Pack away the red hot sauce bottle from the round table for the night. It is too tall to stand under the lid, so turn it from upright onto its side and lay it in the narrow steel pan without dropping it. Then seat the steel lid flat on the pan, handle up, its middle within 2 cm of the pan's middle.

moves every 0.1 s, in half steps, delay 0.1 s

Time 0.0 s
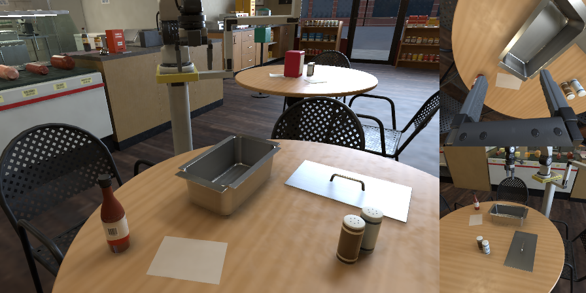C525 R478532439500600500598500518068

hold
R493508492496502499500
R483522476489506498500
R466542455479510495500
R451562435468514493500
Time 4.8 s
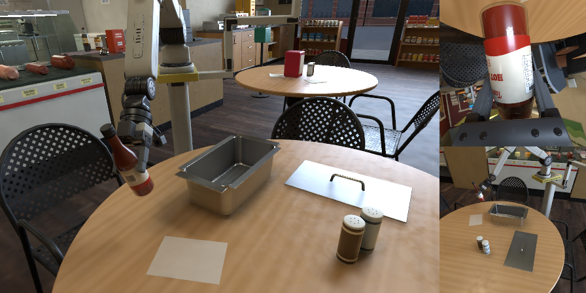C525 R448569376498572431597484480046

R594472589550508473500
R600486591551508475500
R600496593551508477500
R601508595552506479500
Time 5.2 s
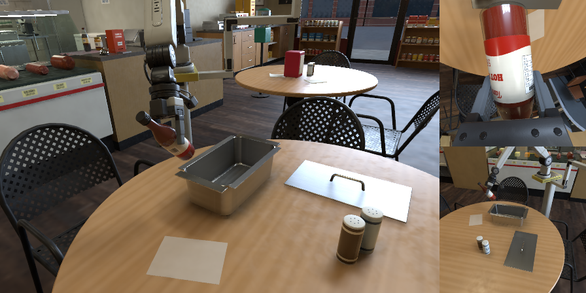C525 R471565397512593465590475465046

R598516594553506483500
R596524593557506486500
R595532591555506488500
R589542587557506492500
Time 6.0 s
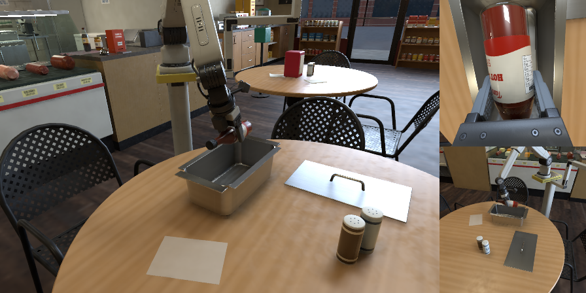C525 R503578429524592531583497445046

hold
R501502502502500499500
hold
R500498500
R500508500
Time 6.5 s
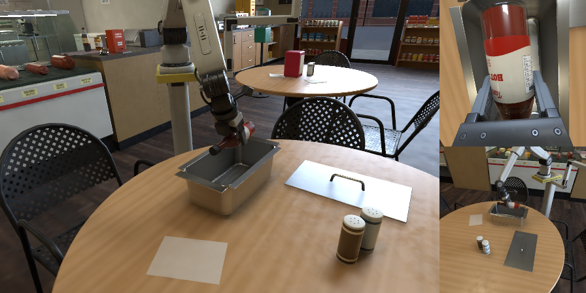C525 R504580431525590536582500443046

R500526500
R500548500
R500570500
R500582500
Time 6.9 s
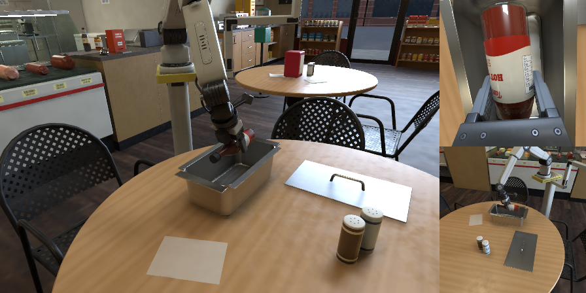C525 R504588431525590536582500443046

R500586500
R500580500
R500572500
R499556498
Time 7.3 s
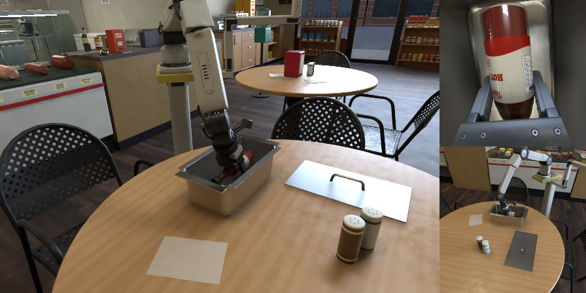C525 R504605431525590536582500443046

R500536500
R500518500
R500506500
hold
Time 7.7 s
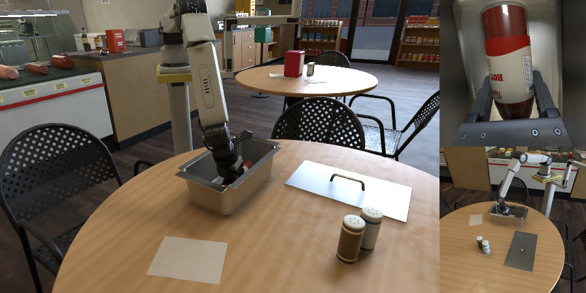C525 R504612431525590536582500443046

hold
R498502501501500502521
hold
hold
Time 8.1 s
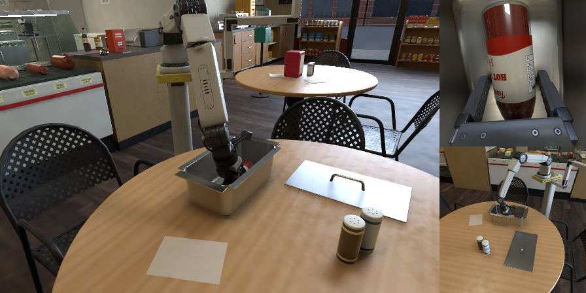C525 R504612431525590537582500443067

hold
hold
hold
R500478500
R502452499
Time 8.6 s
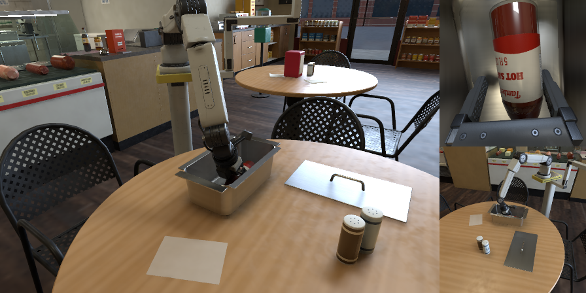C525 R504612431525590537582501443067

R504418499
R510394498
R525384499
R544388499497496499500
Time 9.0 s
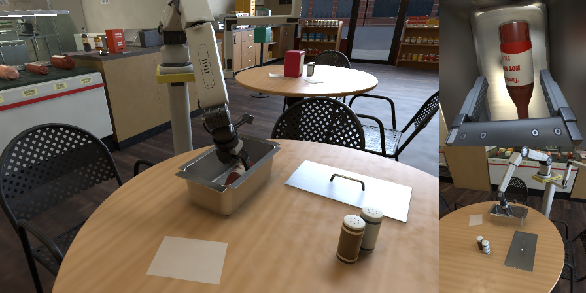C525 R505597430525590536582500443067

R564400496489484498500
R585414492480470497500
R601434491473458495500
R609452490466448493500
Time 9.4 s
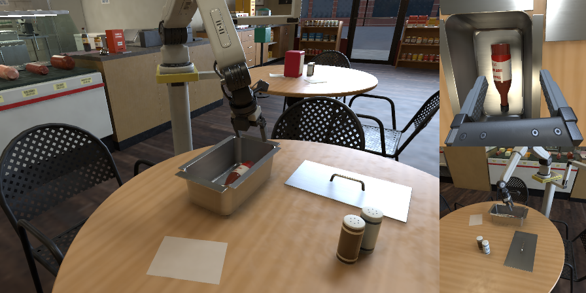C525 R518575429522592531588495453067

R617472489463444492500
R622484489461444493500
R624502489461444493500
R623514487463444492500
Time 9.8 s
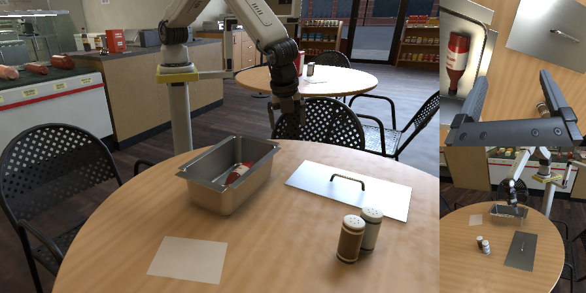C525 R543568427517597514598483494067

R621528488463444492500
R617542489461444493500
R609560490461444493500
R598574490462444490500
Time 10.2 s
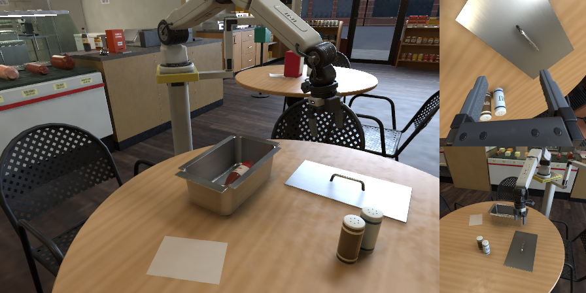C525 R568573425521598495591483539067

R576584491462446490500
R553586493463448492500
R528570496471460496500
R509546497482472496500
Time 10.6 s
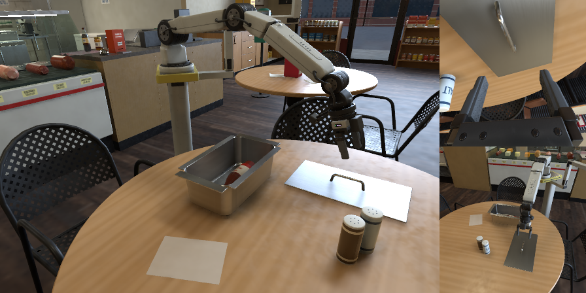C525 R585589424532593479567494574067

R501522496490486497500
hold
hold
hold
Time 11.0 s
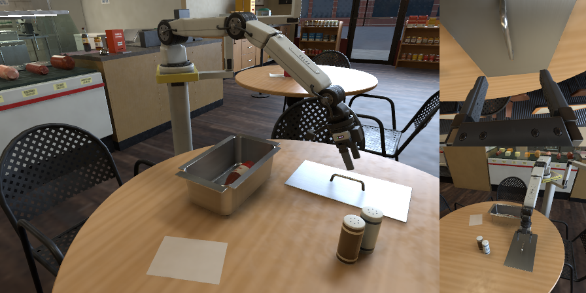C525 R587596423536590475556500583067

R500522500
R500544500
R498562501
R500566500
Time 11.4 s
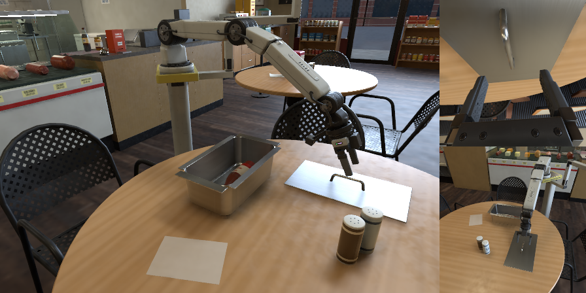C525 R587602423536590475557500582067

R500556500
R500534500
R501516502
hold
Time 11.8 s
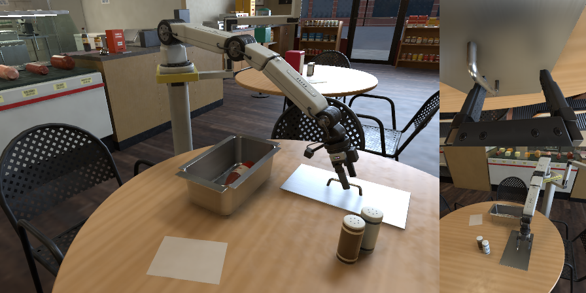C525 R587611423536590475557500582068

hold
hold
R492500490503500490500
R482498479505500483500
R477496472506500481500
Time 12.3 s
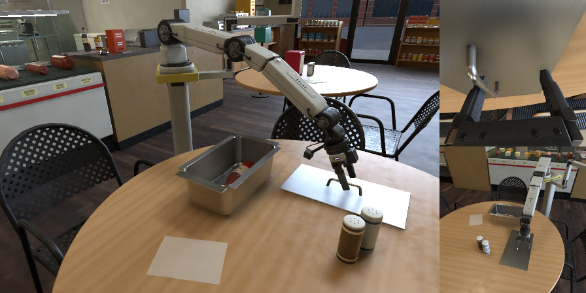C525 R586612422538589475557499582067

R484494478504500482500
R491496486502500489500
R498498494501500496500
hold
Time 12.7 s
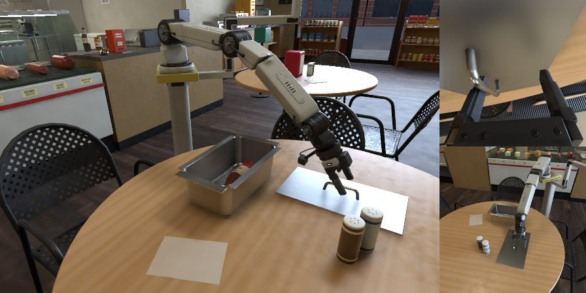C525 R582611417548585478556490582067

hold
R490500491
R482500479
R478500476
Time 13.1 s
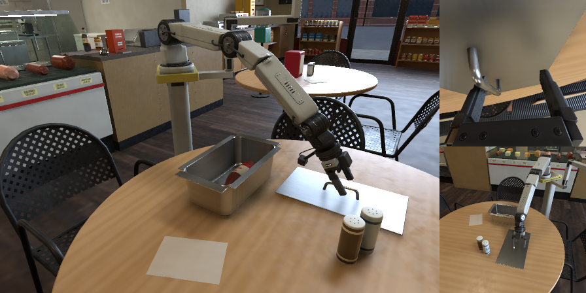C525 R582611417549584478556489582067

R482500481
hold
R497500497
R499500498
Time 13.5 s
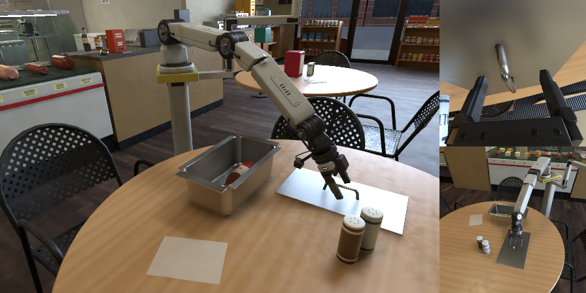C525 R578611413549584478556489582067

hold
hold
R500500500500500500460
R500500500500500500460
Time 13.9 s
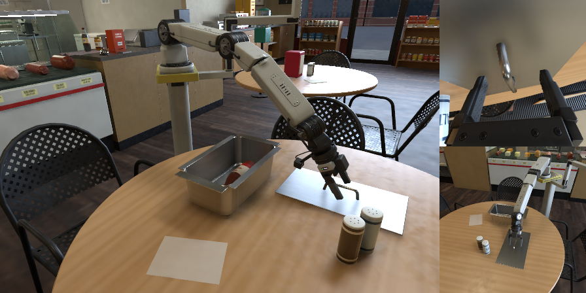C525 R578611413549584478556489582067

R500500500500500500460
R500500500500500500463
hold
hold
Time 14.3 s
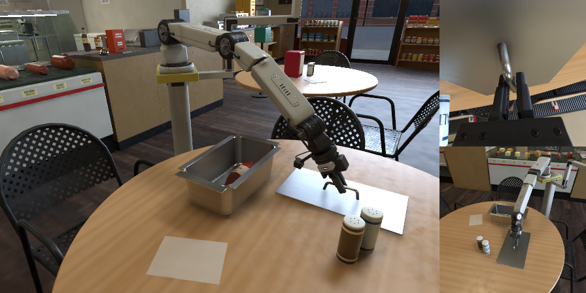C525 R578611413549584478556489582007

R500498500
R507484495
R516466490
R527440481
R534420477500498500500
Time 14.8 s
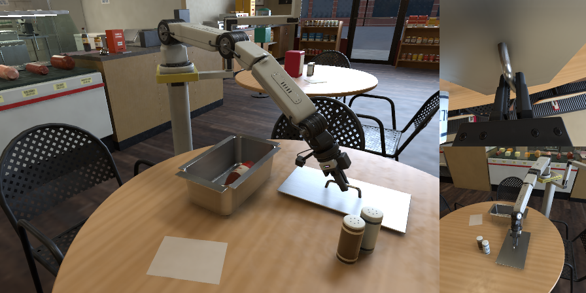C525 R580608412549585478556489582007

R530406476499492498500
R515410484499484498500
R492428495500478500500
R468448505500474500500
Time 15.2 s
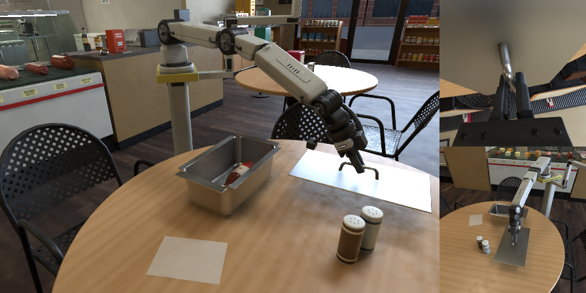C525 R585590407550584481551489585007

R455458510500470500500
R438462516500464500500
R418468521500458500500
R405474526500452500500
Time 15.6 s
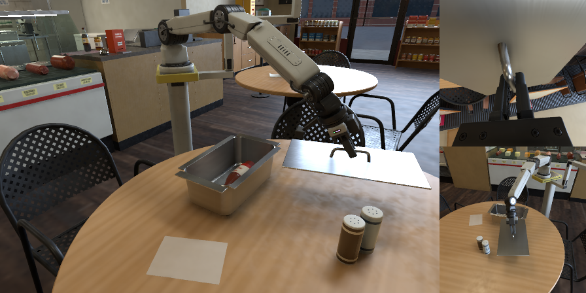C525 R576580409553584492531489595007

R401480528500450500500
R401486528500452500500
R401492528500452500500
R400496528500450500500
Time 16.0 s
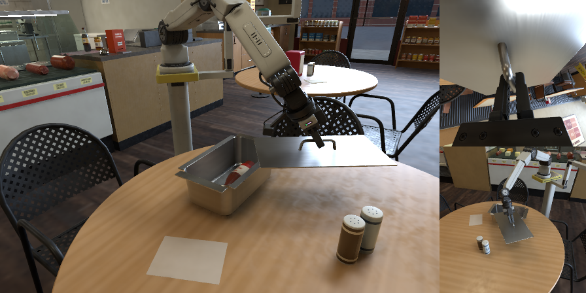C525 R556576415553584511496490599007

R398500529501450502500
R397502527501452502500
R397504527500452500500
R399506526500450500500
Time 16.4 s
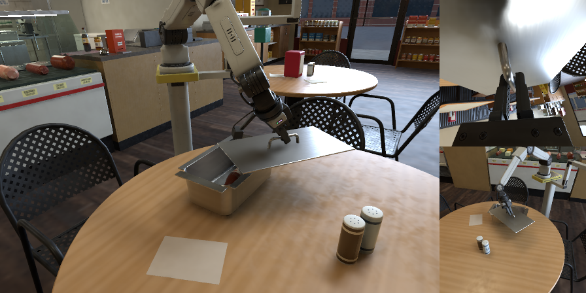C525 R534575421546584529462489592007

R398510525501450502500
R402512523501452502500
R409512520500454500500
R433510514500462500500
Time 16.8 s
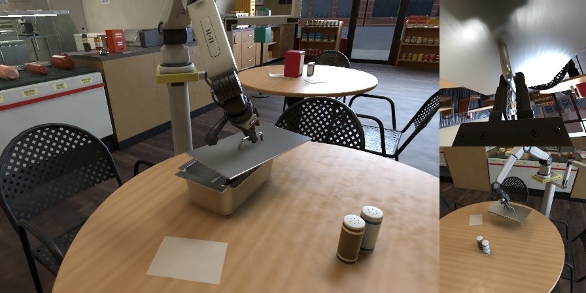C525 R513577426532584543432489572007

R457508510500474500500
R479504506500486500500
R492502501
hold
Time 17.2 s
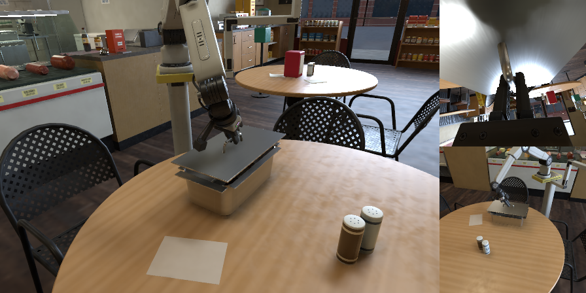C525 R503579428523584549418490557007

hold
R500516500
R497534499
R497538499
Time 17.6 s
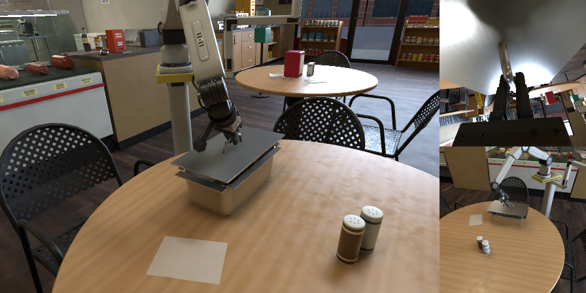C525 R502580428523584549418490556007

R499528498
R500514500
hold
hold
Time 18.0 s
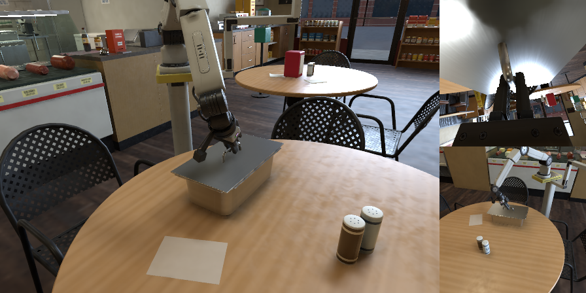C525 R502586428523584549418490556007

R501504502500500500540
R501504502500500500540
R501502502500500500540
R500500500500500500528
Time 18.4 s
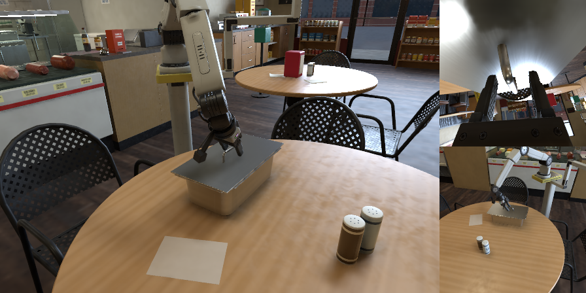C525 R502587428523584549418490556047

hold
hold
R500488500
R499468503
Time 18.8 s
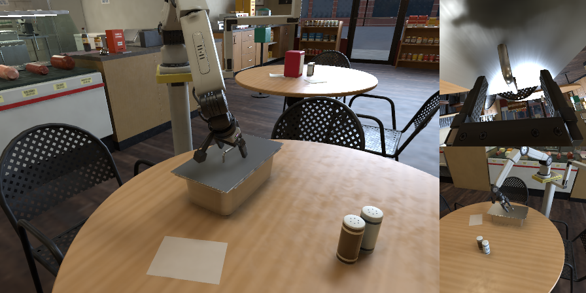C525 R502586428523584549418490556068

R496440506
R492414514
R488404526
R484408538
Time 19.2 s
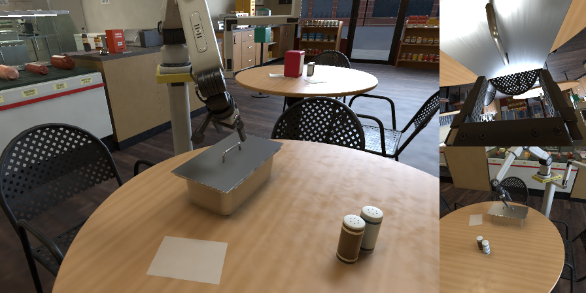C525 R501572430523584548418490557068

R482426538
R485450533
R489474521
R495490510
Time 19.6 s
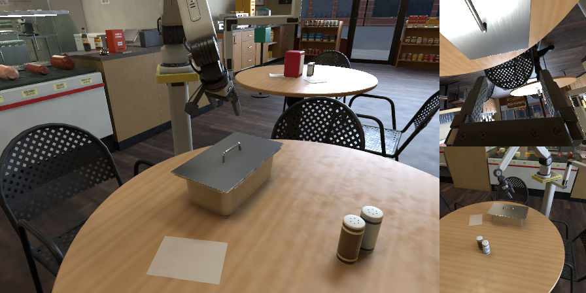C525 R498558438523584548418490557068

hold
hold
hold
hold
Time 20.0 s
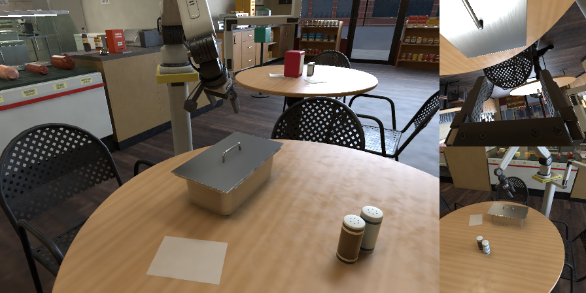C525 R497558439523584549418490556068

hold
hold
hold
hold
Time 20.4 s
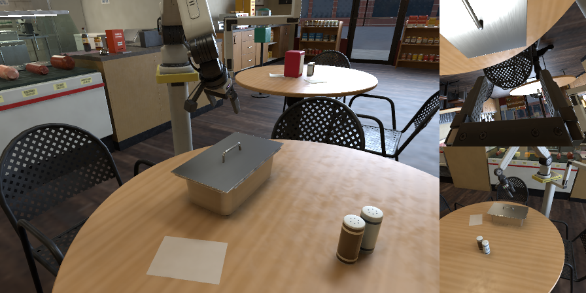C525 R497558438523584549418490556068

hold
hold
hold
hold
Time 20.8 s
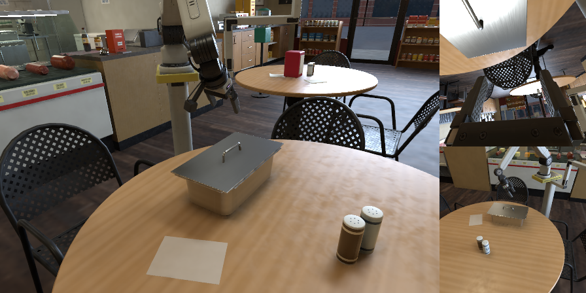C525 R497558438523584549418490556068

done
